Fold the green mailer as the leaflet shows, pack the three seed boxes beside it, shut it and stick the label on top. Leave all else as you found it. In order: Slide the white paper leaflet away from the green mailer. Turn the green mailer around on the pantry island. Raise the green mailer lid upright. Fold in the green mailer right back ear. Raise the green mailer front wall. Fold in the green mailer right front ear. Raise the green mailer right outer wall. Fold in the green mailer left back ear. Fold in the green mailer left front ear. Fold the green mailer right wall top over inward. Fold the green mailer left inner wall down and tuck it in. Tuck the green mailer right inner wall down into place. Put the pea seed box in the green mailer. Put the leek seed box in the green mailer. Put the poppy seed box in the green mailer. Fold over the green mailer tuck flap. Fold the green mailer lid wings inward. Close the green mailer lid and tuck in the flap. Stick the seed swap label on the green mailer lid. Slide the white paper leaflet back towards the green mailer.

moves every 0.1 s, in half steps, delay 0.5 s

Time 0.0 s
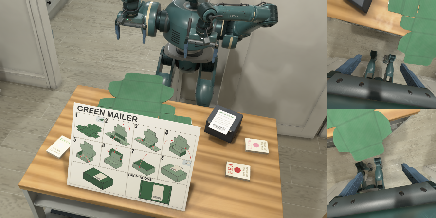C544 R474708575500600500402500520110e438662640 L548706541500600500402500521110e618665566

hold
R500496500 L500496500
R500488500e500488500 L500488500e500488500
R500476500e500474500 L500476500e500474500
R500464500e500464500 L500464500e500464500
R500456500e502460500 L500456500e500460500
R500450500e502456500 L500450500e498456502
R500452500e502456500 L500452500e498456500
R500456500e500458500 L500456500e500458500
R500460500e500460500 L500460500e500460500
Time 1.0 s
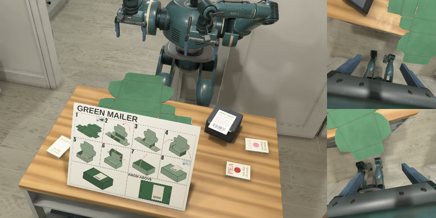C544 R474702575500600500402500520110e438657640 L548701541500600500402500521110e618660566

R500462500e500460500 L500462500e500460500
R500462500e500460500 L500462500e500460500
R500460500e500460500 L500462500e500460500
R500458500e500460500 L500458500e500460500
R500460500e500460500 L500460500e500460500
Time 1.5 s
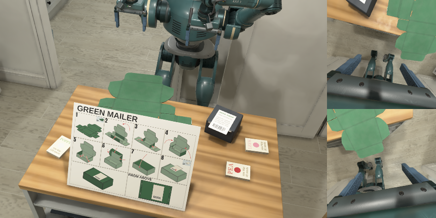C544 R474690575500600500402500520110e439645640 L548688541500600500402500521110e618648566

R500462500e500460500 L500462500e500460500
R500462500e500460500 L500460500e500460500
R500462500e500460500 L500460500e500460500
R500462500e498460500 L500462500e500460500
R500462500e498460500 L500464500e500460498
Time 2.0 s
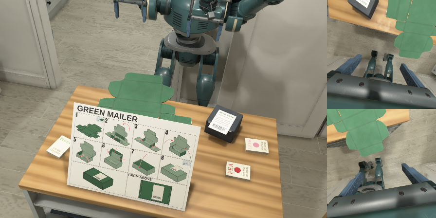C544 R474678575500600500402500520110e439634640 L548677541500600500402500521110e618637566

R500466500e498460500 L500466500e502462498
R500476500e496468499 L500476500e504468497
Re498484498 L500490500
hold
hold
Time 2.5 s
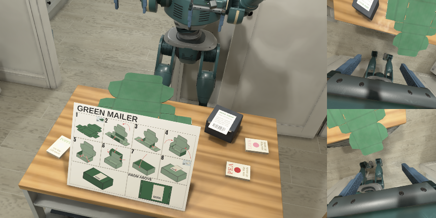C544 R474668575500600499402500520110e439623640 L548666541500600500402500521110e618626566

hold
hold
hold
B503497500
B508492500
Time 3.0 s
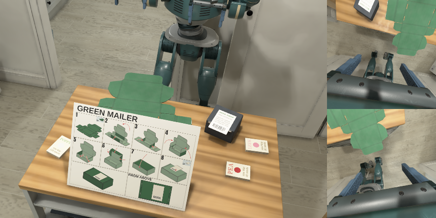C544 R474665575500600500402500520110e438619640 L548663541500600500402500521110e618622565

B515485500
B522479500
B528474500
B532470500
B534467501
B534466501
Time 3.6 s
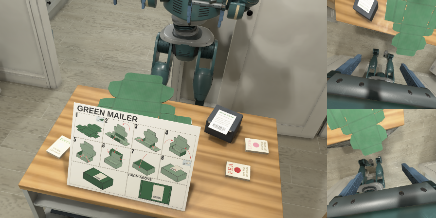C544 R471665572500600499402500520110e434619638 L544663538500600500402500521110e614622563

B534467500
B533469500
B529472500
B525476500
B520481500
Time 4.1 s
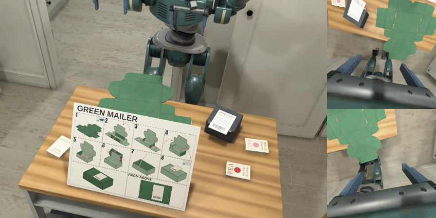C544 R451665559500600500402500520110e415619624 L524663525500600500402500520110e595622550

B513487500
B506494500
hold
hold
hold
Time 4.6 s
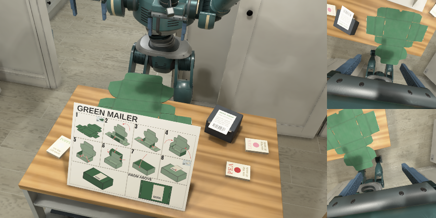C544 R433665547500600500402500520110e397619612 L507663513500600500402500520110e577622538

hold
R489502496489534479460
R479500493480568458460
R466498489480580446460
R459496484488578443460
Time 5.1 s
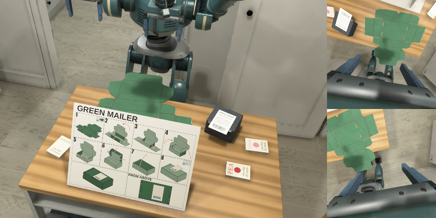C544 R432665546500600500402500520110e396619611 L505663512500600500402500520110e576622537

R454494476499574437460
R449494471507568434460
R444494466512564432464
R440492462516560431500
R437492459520556430500
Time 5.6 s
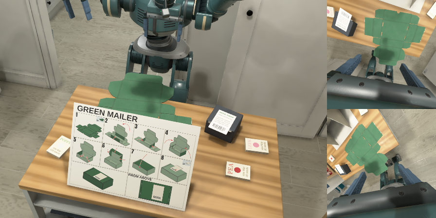C544 R425664543531593478434537565081e384633623 L505663512500600500402500520110e575622537

R439494454520556428500
R440496450520558426500
R442498448518558429500
R443500444518560429500
R449504439516562429500
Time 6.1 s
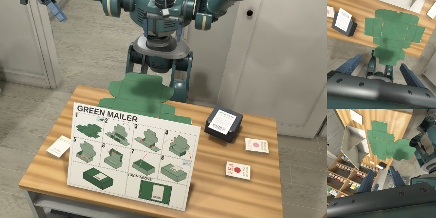C544 R411662535563567461505547588041e376650626 L505663512500600500402500520110e575622537

R458510431516562429500
R463516429514560427500
R478524430514550429500
R490528433512540432500e498486502
R501534439513532435500e497482490
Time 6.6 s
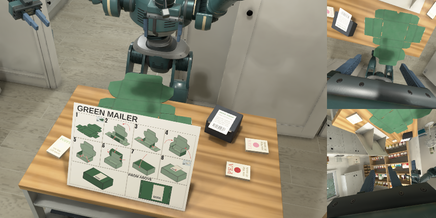C544 R393661519565526428575498567036e372677626 L505663512500600500402500520110e575622537

R512538446511522438500
R521538448509514436500
R530544445514510429500
R542554441519510422500
R545550449520510428500
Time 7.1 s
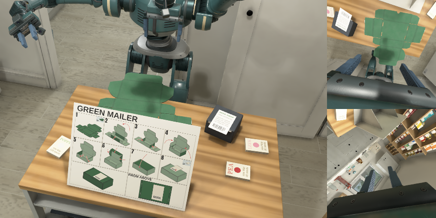C544 R388668500538502407574439528036e372684624 L505663512500600500402500520110e575622537

R543544459519508439500
R538540466518506445500
R545546461524506442500e503486451
R558556453531508435500
R569562447537510432500
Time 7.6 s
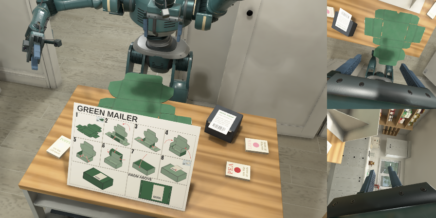C544 R397680485526494404521403511036e373689612 L505663512500600500402500520110e575622537

R575564447539512432500
R581564448541514435500
R585564447539516438500
R589560447536522442500
R591558448530528445500e563534406
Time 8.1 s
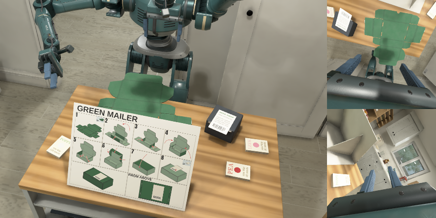C544 R412693473518505402463408488036e374686597 L505663512500600500402500520110e575622537

R590550450523538448500e577546408
R586546451519550449500e598558409
R578538456512560446500e613558417
R571530461506566445500e626552425
R549520475502552459500e600534449
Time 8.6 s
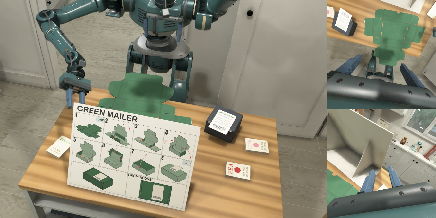C544 R435710458511530405416452475036e386691572 L505663512500600500402500520110e575622537

R521510489501524482500
R500500498499506496500
hold
hold
R495508480
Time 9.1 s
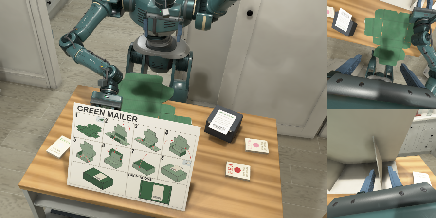C544 R455720447481542411402498520036e415704551 L505663511500600500402500520110e575622537

R485518454
R481524440
R485526441
R490520461
R496508484
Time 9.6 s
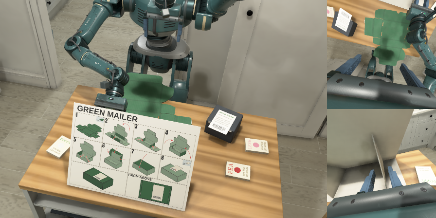C544 R455721445480542412403500522036e417704551 L505663512500600500402500520110e575622537

hold
hold
hold
hold
R500500500500500500464
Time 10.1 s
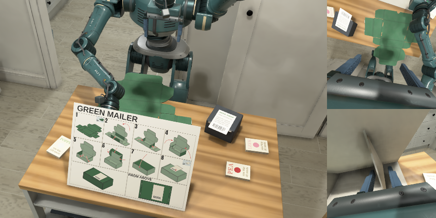C544 R451726434480542412403500522036e424703547 L505663512500600500402500520110e575622537

hold
hold
hold
hold
hold
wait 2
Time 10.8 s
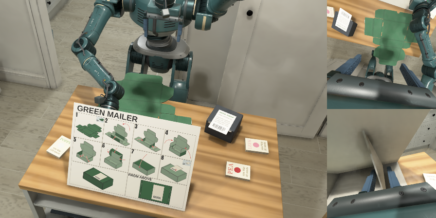C544 R451726434480542412403500522022e424703547 L505663512500600500402500520110e575622537

hold
hold
hold
hold
R499500494
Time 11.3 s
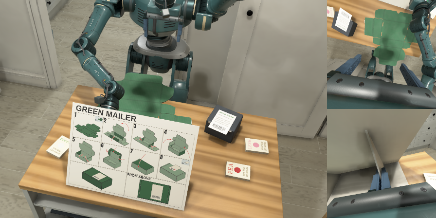C544 R452726434480542412403501522003e424703547 L505663512500600500402500520110e575622537

R494500475
R489500455
R488500447
R489500451
R492500471
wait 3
R500498500500502502527
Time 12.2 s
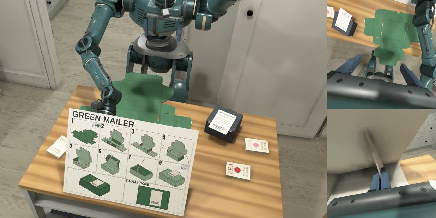C544 R450726424482543411402501521003e435699542 L505663512500600500402500520110e575622537

hold
R500500500
R500502500500500502500
hold
R500500500
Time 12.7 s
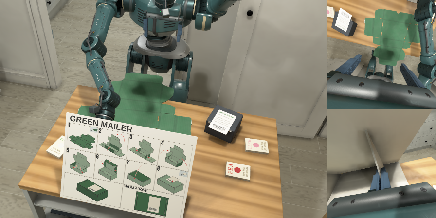C544 R449726422481543412402501522003e436698542 L505663512500600500402500520110e575622537

R501496506
R507482531e453506511
R512470555e429512523
R516450570e425508527
R520428580e431496524
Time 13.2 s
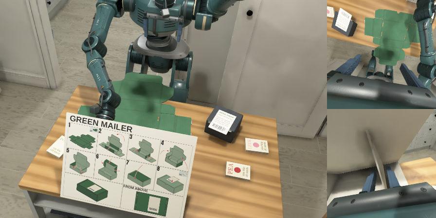C544 R449726422480543412402500522030e437698542 L505663512500600500402500520110e575622537

R515436564
R506468529
hold
hold
hold
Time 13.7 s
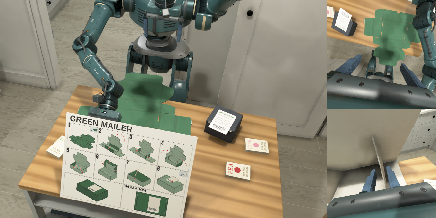C544 R452717435480542412402500522030e421699547 L505663512500600500402500520110e575622537

hold
hold
hold
hold
B498500500
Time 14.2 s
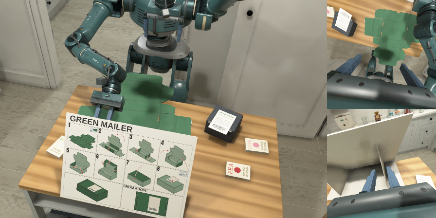C544 R453711441480542412402500522030e418698547 L505663512500600500402500520110e575622537

B490495500
B476488500
B464482500
B459480500
B463482500
R502502498 B475488500
hold
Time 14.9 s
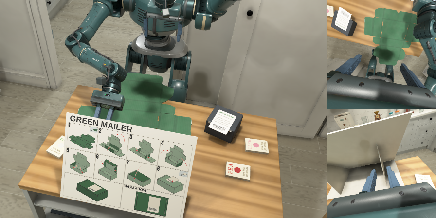C544 R452711445480543412402500522030e417698552 L504664516500600500402500520110e574622542

hold
B500500500
hold
L499502504
L502514498500504500500e503512490
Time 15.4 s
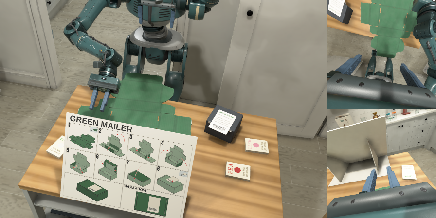C544 R448710464480542412402500522030e413698570 L499663535500600499402500520110e570622559

L504526489500506498500e505522481
L505532491500508498500e507528477
L503538492500508500500e508536473
L504546487500510500500e511546468
L508554483498510500500e513554466
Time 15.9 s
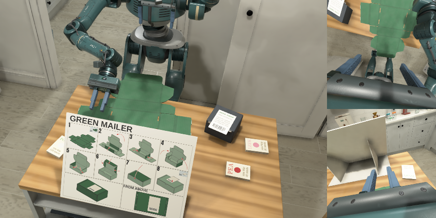C544 R448710463480542412402500522030e413698570 L500664534500600500402500522110e570623558

L508558485498512502500e517562465
L508560485497512505500e519570467
L508564483495510505500e520576469
L510566482493508505500e522584472
L514566482493508507500e527586480
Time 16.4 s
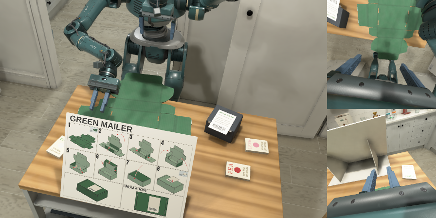C544 R448711463480542412402500522030e413698570 L501676530501600499405501530110e573634550

L515566482491506509500e531588487
L517564481489502510500e531590493
L521560481487500510500e533590501
Re500500500 L526558482485498508500e534588509
L528554482485494508500e533586515
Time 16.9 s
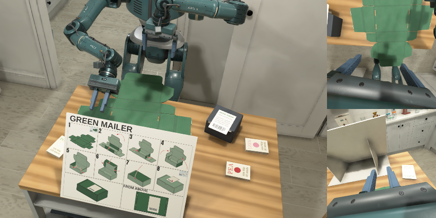C544 R448711463480542412402500522030e413698570 L504694526495600495408498539110e579656542

L532550483485492508500e531580522
L538546484485490506500e534570527
L540540484484490504500e535564531
L542534486484488502500e533556534
L543530490484488500500e529552534
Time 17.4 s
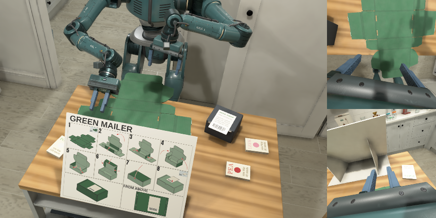C544 R448710463480542412402500522030e413698570 L510710521486597482408494539110e588680543

L541526492486488500500e525544533
L539520492488490498500e523536531
L536516495488490498500e520528529
L532512497490492497500e518522526
L526510498492494497500e515516520
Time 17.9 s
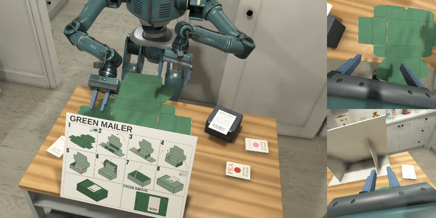C544 R448710463480542412402500522030e413698570 L521720517485593467405495530110e597697552

L520506497494494499500e510510515
L512504498496496499500e505508509
hold
hold
L500500500
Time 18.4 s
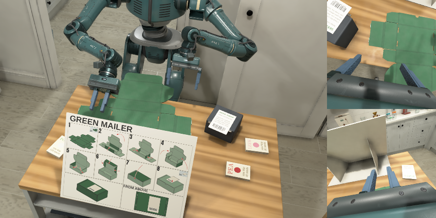C544 R448711463480542412402500522030e413698570 L530725515489589456403499523110e603705560

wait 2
R538538523524478500470 L500500500500500500460
R576574548549456503500 L500500500500500500460
R586582564557448502500 L500500500500500500460
R588580574557446500500 L500500500500500500460
R585572581557446500500 L500500500500500500460
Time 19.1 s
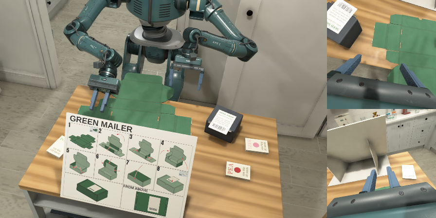C544 R448710463480542412402500522030e413698570 L532725515490588454402500521110e604706561

R584568589557446502500 L500500500500500500460
R580560591557448504500 L500500500500500500460
R573554586553454504500 L500500500500500500460
R544532554535472503500e536492487 L500500500500500500460
R515512520e513492494 L500500500500500500460
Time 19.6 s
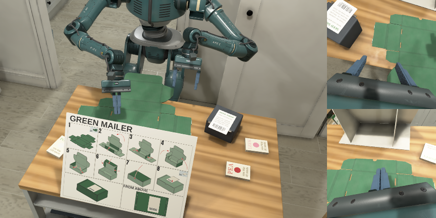C544 R470731480515580442403499474000e414698569 L532725515491588454402500521072e604706561

L498500500500500500464
hold
L500500500
hold
hold
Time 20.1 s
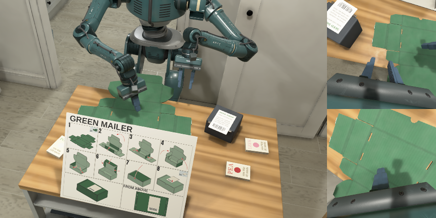C544 R485742497525595481417511446000e423698566 L532725515491588454402500521027e604706561

R498502498
hold
hold
hold
R500526502
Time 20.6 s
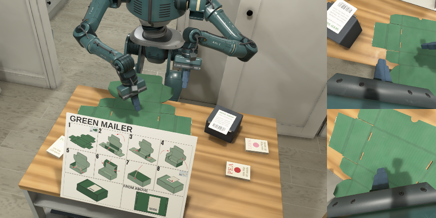C544 R485742497525595481416511446000e424698566 L531725515491588454402500521000e603706561

R501552504
R499552504
R499534508 L497504507506500501500
R496520529502498500500 L478518546533502507500e491502491
R492520556508498499500 L458536587563506515500e488496486
R488520570510498499500 L449542608575506517500e488494486
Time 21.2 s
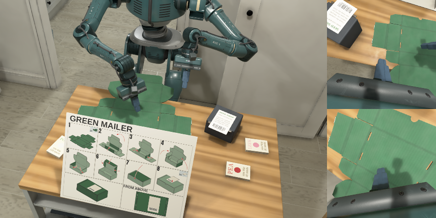C544 R484744497525595481416511446000e424699566 L531725515491588454402500521000e603706561

R486520573510498501500 L447540611577506517500e480512491
R488520572512498500500 L441538608569510516500
R490520568512498500500 L430538601555516516500
R493520548 L414530589528522514500
R496520525 L400524577504528514500
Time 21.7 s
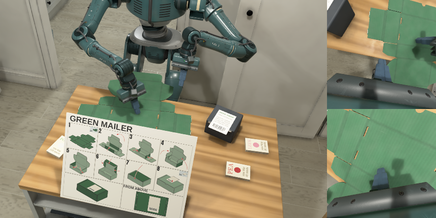C544 R484750504527595481417513446000e417704570 L526730528483597484403487521000e601705558

L393520570492532515500
L392520566486532516500
L387516557480532517500
L383514543472534516500
L376510522460536516500
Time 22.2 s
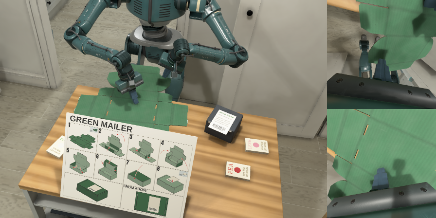C544 R481750517528595485418515445000e410707575 L506739555473591532410464525000e588716556

L373506502452536515500
L371504491445534514500
L370502485442534517500
L370502485442534517500
L381502485447532514500
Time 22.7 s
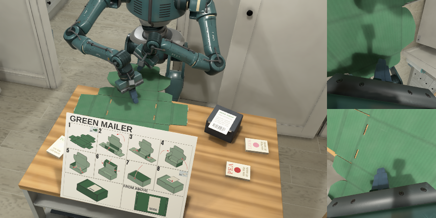C544 R481750517528595485418515445000e410707575 L475744571469592524429461558000e559722552

L428500488467520509500
L476500491
L499500494498500502500
hold
hold
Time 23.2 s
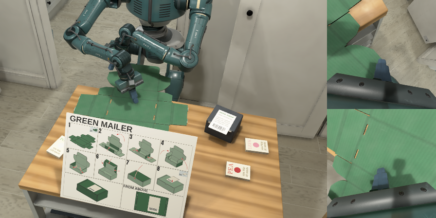C544 R481750517528595485418515445000e410707575 L440745570458590488458492590000e530714551

hold
hold
L499502496
hold
hold
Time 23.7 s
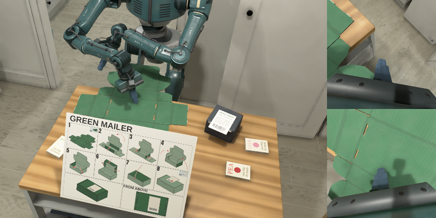C544 R481750518528595486418515445000e410707575 L434745569454587482463500593000e528713551

hold
L500520488
L499540480
L496548484e508510503
R499518506 L499542494
R498518500 L540524508
R497518496 L587508526504498499500
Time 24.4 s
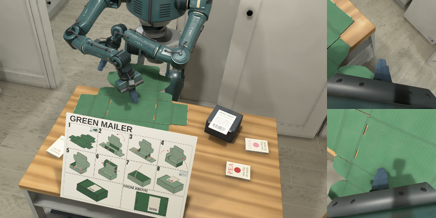C544 R481750518528595486418515445000e410707575 L434746568454587482463500593000e529714552

R497518494 L607502539522488499500
L607504541544476494500
L607504539559466489500e590526509
L610502532566462484500
L612502520567460476500
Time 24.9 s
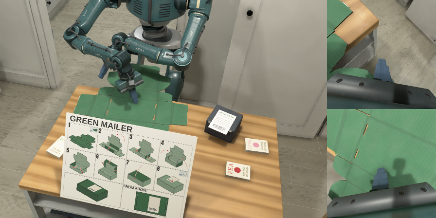C544 R481750518528595486418516445000e411707574 L440755567454587482463500593000e538718551

L613502510566458470500
L611502498556460472500
L613502485541464474500
L609502472521468481500
L603500459508472485500
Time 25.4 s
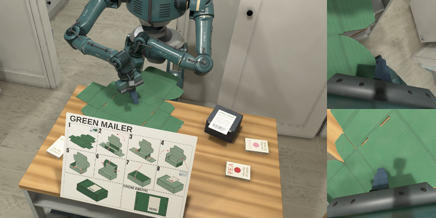C544 R482750517528595486418516445000e411707574 L469755577463592514438464570000e564725554

L597500447502476488500
L594502436503476490500
L586502427501478492500
L579502420501480492500
L570502411501482492500
